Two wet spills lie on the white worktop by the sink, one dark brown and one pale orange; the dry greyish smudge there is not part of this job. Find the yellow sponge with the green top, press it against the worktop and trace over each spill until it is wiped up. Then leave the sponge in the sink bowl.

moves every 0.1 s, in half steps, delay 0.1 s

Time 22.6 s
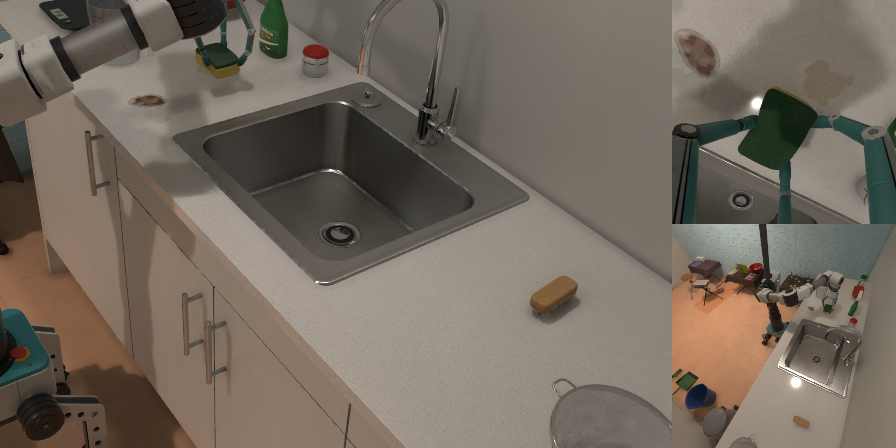C537 R457718676500600500580500560064t500461700i533521700m468520700e450647585

R568506384498500501500
R570508379
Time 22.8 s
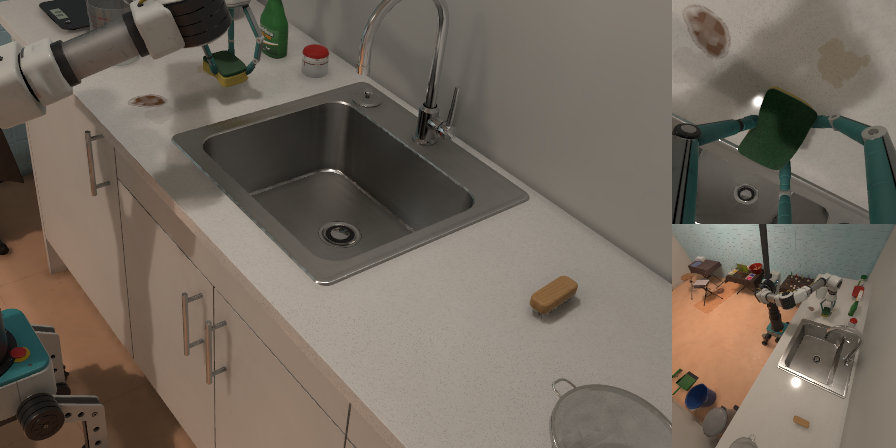C537 R462718668500600501580499560064t500461700i533521700m468520700e453646577

R572506378e523518391
R571506376e516516392
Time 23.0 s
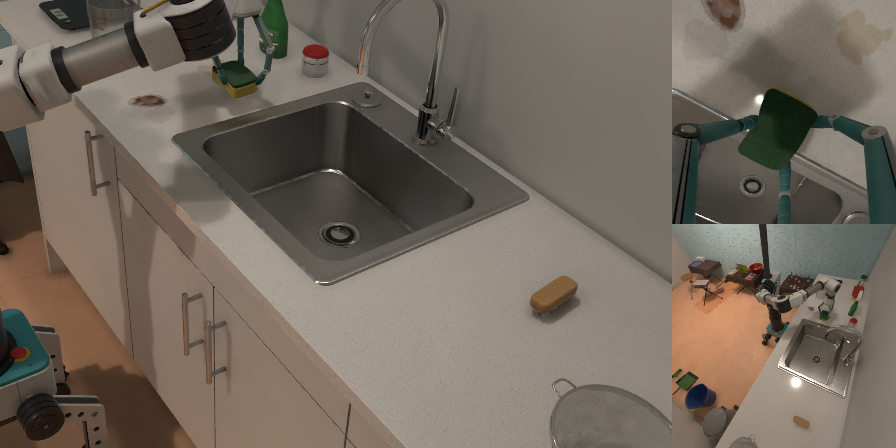C537 R468719658500600500580500560064t500461700i533521700m468520700e456648568

R572506378e510516393
R572508378e508524398
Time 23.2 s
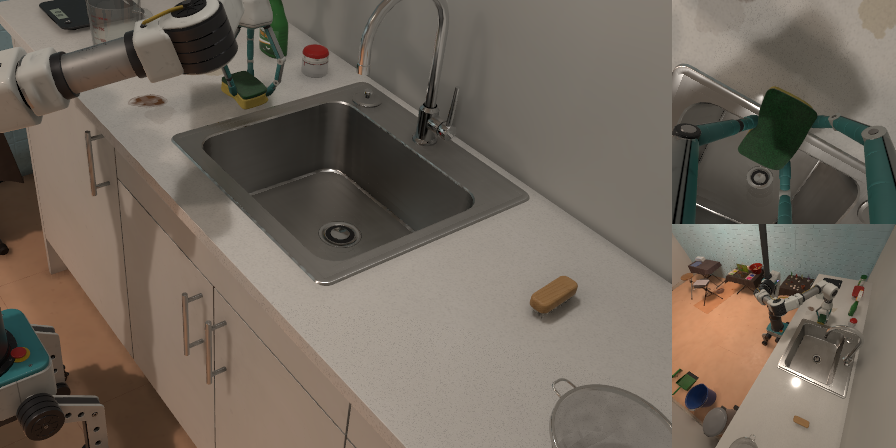C537 R474720648500600500580500560064t500461700i533521700m468520700e457649559

R572506378e502522399
R572506378
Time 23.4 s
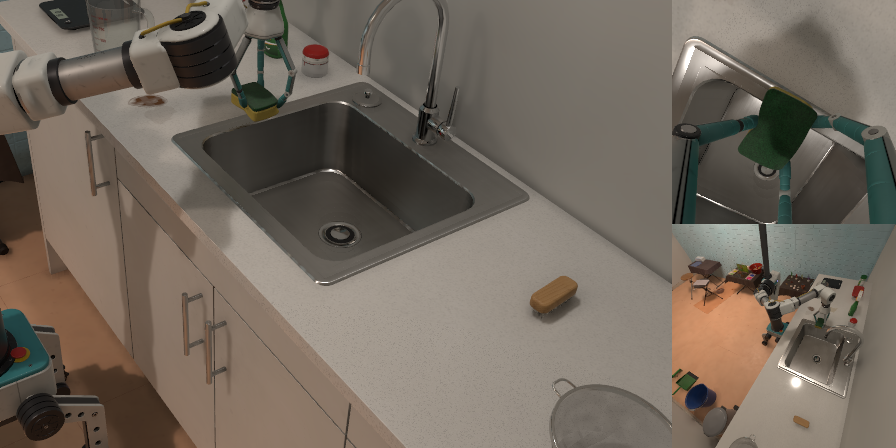C537 R480721638500600500580500560064t500461700i533521700m468520700e458650551

R570508379
R565518388
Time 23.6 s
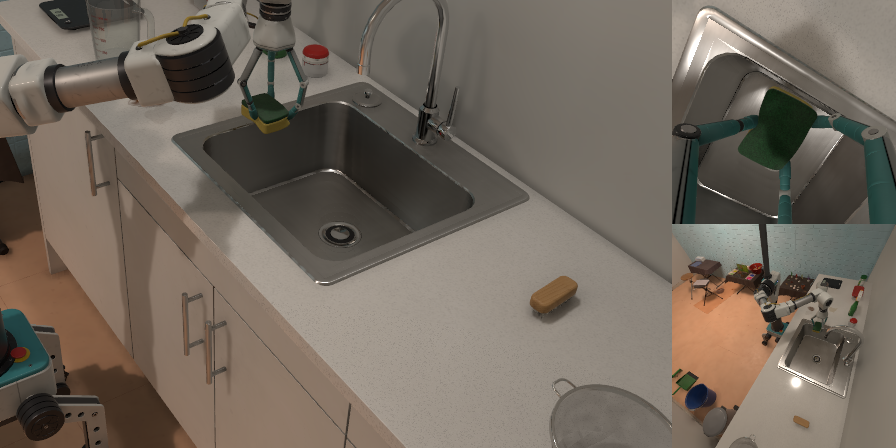C537 R486721628500600500580500560064t500461700i533521700m468520700e458652542

R556532401
R541562429e497536448
